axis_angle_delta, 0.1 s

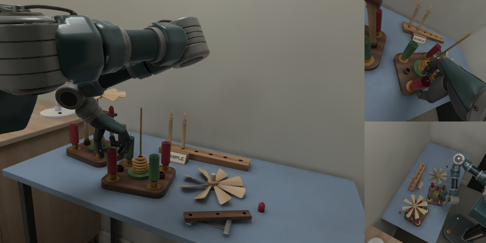R 363 49 916, 0 1 -100, 94 -35 0, 43, tips 15 17 125, 24 76 125, 6 75 125, -10 41 63, -22 40 57. Base. Camera -104 -580 1248, 76 59 -28, 62 -78 6

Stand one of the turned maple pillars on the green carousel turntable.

position: 0.0 0.0 0.5; gripper: 4.3; thumb: 0.0 0.0 0.0; index: 0.0 0.0 0.0; middle: 0.0 0.1 0.0; ring: 0.0 0.0 0.1; little: 0.0 0.0 0.2
base: 0.0 0.0 0.0
